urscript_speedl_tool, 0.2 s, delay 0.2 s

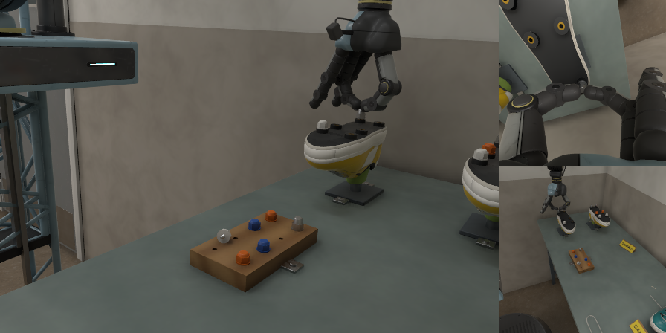R 220 120 801, 0 100 1, -49 0 87, 4, tips 0 -15 158, 30 103 173, 0 12 161, -30 104 172. Camera 1083, 2 30 96, 100 -6 0

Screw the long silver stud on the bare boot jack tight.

speedl(in_tool([0.000, 0.000, 0.000, 0.00, -0.01, 1.87]), a=5)
rq_move(254)
set_thumb([0.000, 0.000, 0.000])
set_index([0.000, 0.000, 0.000])
set_middle([0.000, 0.000, 0.000])
set_ring([0.000, 0.000, 0.000])
